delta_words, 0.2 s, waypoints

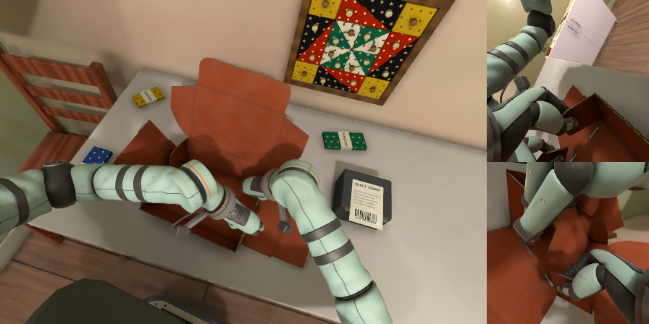R 77 615 298, 27 93 24, -91 17 39, 0, tips 12 30 104, 18 40 105, 6 40 104. L 46 593 205, 15 97 20, -92 6 40, 0, tips 14 -34 104, 17 -43 106, 4 -44 105. Base. Camera 659, 5 84 54, 100 -6 0

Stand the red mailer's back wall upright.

R left 4 down 11 near 9 tipright 1t506528486i497482490m498494496 L right 4 down 7 away 11 tipaway 1 open 1t502473486i499518491m500510494 B500500500
